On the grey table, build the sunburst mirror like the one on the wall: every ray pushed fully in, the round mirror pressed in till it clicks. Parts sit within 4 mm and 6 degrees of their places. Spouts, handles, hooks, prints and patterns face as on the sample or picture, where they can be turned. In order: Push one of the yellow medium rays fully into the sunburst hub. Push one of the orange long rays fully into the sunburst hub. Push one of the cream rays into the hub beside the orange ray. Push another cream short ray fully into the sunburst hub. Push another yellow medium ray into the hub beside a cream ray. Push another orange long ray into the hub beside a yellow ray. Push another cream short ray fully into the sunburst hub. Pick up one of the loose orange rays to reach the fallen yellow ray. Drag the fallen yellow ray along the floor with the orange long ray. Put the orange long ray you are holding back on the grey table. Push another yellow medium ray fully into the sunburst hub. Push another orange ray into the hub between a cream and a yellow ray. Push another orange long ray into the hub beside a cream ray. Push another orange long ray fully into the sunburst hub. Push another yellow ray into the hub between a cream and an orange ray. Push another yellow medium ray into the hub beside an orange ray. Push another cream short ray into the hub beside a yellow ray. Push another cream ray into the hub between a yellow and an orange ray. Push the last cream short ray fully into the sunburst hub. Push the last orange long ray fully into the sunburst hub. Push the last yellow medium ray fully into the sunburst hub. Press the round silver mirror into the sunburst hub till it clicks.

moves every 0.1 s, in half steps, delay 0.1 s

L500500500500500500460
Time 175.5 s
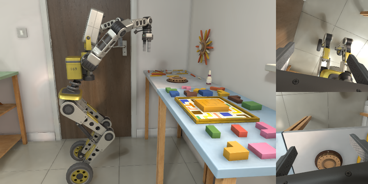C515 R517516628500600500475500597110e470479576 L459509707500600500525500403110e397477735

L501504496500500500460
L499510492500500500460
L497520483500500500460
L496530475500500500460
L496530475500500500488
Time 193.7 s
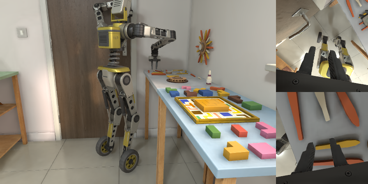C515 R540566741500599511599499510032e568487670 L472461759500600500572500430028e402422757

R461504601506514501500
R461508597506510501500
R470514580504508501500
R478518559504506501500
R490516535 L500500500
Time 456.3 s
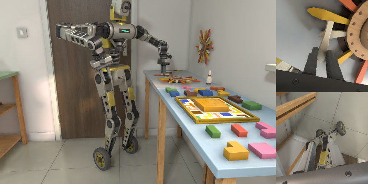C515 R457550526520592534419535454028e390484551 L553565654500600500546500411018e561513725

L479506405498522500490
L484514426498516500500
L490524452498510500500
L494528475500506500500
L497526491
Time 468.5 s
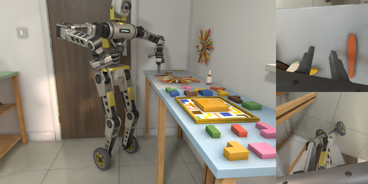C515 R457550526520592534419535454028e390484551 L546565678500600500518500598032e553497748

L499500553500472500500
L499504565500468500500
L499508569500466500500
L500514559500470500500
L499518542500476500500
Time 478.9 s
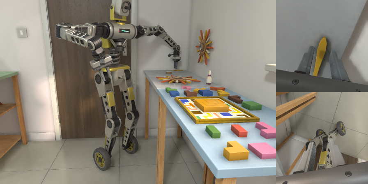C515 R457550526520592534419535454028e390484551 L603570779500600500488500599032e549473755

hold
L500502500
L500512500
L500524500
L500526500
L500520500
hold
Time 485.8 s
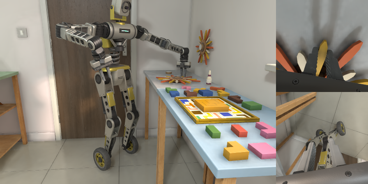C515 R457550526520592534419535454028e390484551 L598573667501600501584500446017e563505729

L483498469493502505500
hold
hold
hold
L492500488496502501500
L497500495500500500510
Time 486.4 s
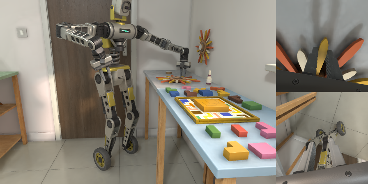C515 R457550527520592534419535454028e390484551 L598573666500600501584500446017e563505728

L498500498500500500507
hold
hold
L502498502
L500490502
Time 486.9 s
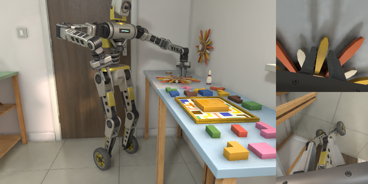C515 R457550526520592534419535454028e390484551 L598573666500600501584500446024e563505728

L500482502
L496472512
L491466527500502500540
L483474554500504500540
L475488577500506502535
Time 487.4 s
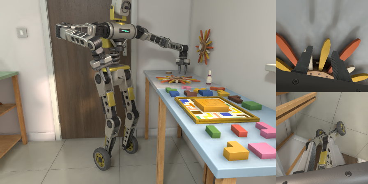C515 R457550526520592534419535454028e390484551 L597567669501600501584500445039e563502731

L470498594500510502500
L467500602500512500500
L466500604500512500500
L466500604500514502500
L466500604500514502500
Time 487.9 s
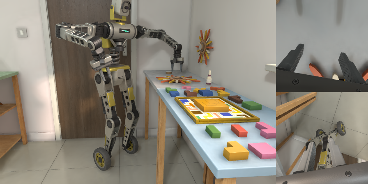C515 R457550526520592534419535454028e390484551 L588565696501600500578500437074e554482750

L466500604500514500500e457410525
L466500604500512500500e459424517
L467502600500510500500e462438512
L474508585500508500500
L479512563
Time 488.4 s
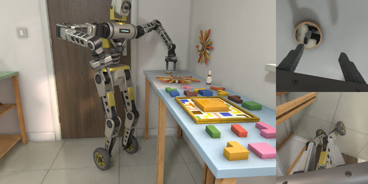C515 R457550526520592534419535454028e390484551 L579566724501600500570500429074e543459756

L489510539500502502500
L495506517
L499504504
hold
hold
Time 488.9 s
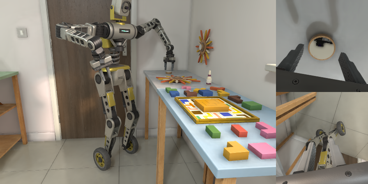C515 R457550526520592534419535454028e390484551 L577568731500600500569500427074e541456757

hold
L500514502
L500528502
L500528502
L500520502
L498510500
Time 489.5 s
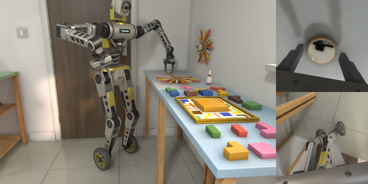C515 R457550526520592534419535454028e390484551 L577572732500600500569500427074e543459756

hold
L500500500
L500500500502502500460
L500500500502502500460
L500500500500500500460
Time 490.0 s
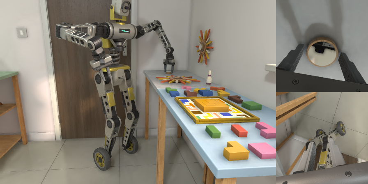C515 R457550526520592534419535454028e390484551 L577574732500600500568500427072e544460756

L500500500500500500490
L502498500500500500490
L500490500500500500490
L500476498
L500460488
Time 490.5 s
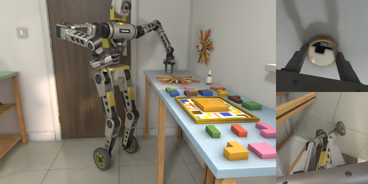C515 R457550526520592534419535454028e390484551 L577573732500600500568501427059e543459756

L501452472
L503462446
L505478420
L506492402
L506498393
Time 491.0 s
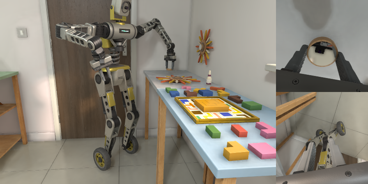C515 R457550526520592534419535454028e390484551 L577563720500600501568501427059e542457756

L504500391
L504500389
L506500390498500498500
L508500390
L506500392
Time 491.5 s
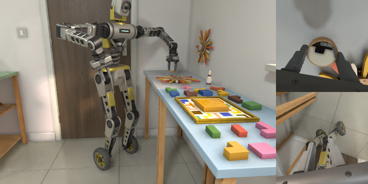C515 R457550526520592534419535454028e390484551 L579563691500600500568500427059e553479751

L506500390e539594427
L506500390
L504500389
L502502393
L505502397
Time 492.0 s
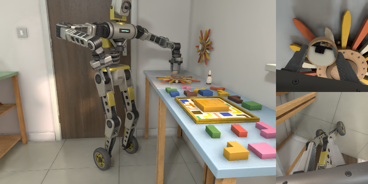C515 R457550526520592534419535454028e390483551 L580563661500600500568500427059e563503731

L504506416
L503508436
L502508464
L500506486
hold
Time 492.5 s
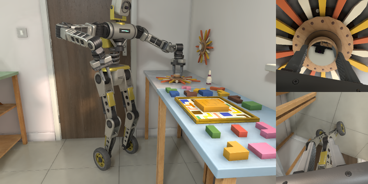C515 R457550526520592534419535454028e390483551 L581564641500600500568500427059e566512711

hold
L500500500
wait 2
L500502500
L498506500
L498508500
L500506500
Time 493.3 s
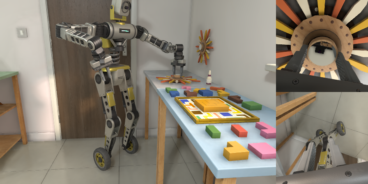C515 R457550526520592534419535454028e390483551 L581565640500600500568500427059e566512711

L502506500
L500508500
L500512502
L499514504502500502500
L497520506504500503500
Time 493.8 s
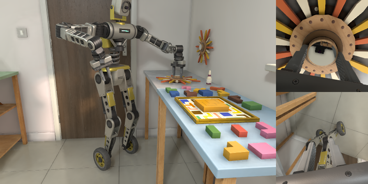C515 R457550526520592534419535454028e390483551 L581567640500600500568500427059e565513711

L497528508
L496534510504500503500
L494540509
L494540511
L494538511
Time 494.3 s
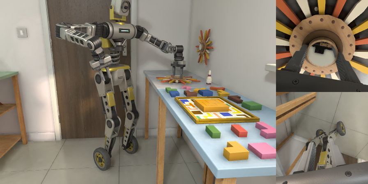C515 R456550526521592534419536454028e390483551 L581568640500600500568500427059e565513710

hold
hold
L497520506504500503500
L500506502502500500516
L500502500500500500500
hold
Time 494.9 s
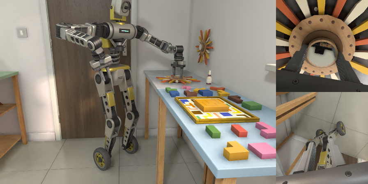C515 R457550526520592534419535454028e390484551 L581568640500600500568500427068e565513710

hold
L500498500
L500490500
L498476502
L493456507
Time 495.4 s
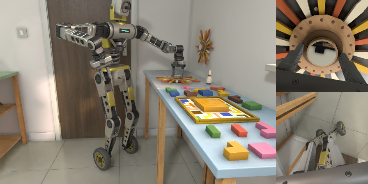C515 R457550526520592534419535454028e390483551 L581567640500600500568500427075e566513710

L484438513
L465432525
L451436536
L446442542
L447450540
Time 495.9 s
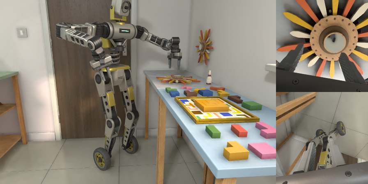C515 R457550526520592534419535454028e390483551 L573550647501600500568500427075e567507716

L460464530
L475478518
L488490508
hold
hold
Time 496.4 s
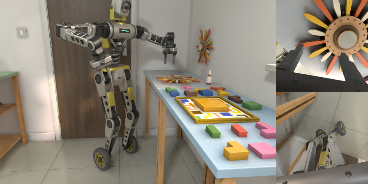C515 R457550526520592534419535454028e390483551 L565543652500600500568500427075e566503723

hold
hold
hold
L500502498
hold
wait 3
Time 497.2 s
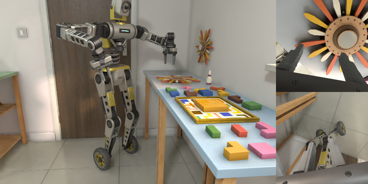C515 R457550526520592534419535454028e390483551 L565543652500600500568500427075e566503722

hold
hold
hold
hold
hold
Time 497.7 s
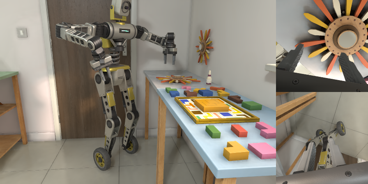C515 R457550526520592534419535454028e390483551 L565543652500600500568500427075e566503722

done
